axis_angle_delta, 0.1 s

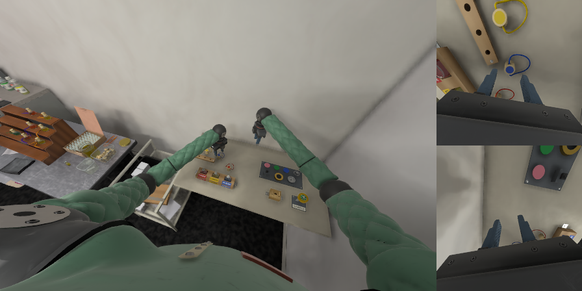R 864 -88 171, 0 0 -100, -95 -31 0, 36. L 774 157 76, 0 0 -100, 79 -61 0, 50. Base. Camera 142 18 905, 63 15 -76, 22 -98 0

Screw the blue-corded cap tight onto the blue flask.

right position: 0.0 0.0 0.0
left position: 0.2 0.1 0.0; rotation: 0.75 -0.60 -0.28 0.3
base: 0.0 0.0 0.0
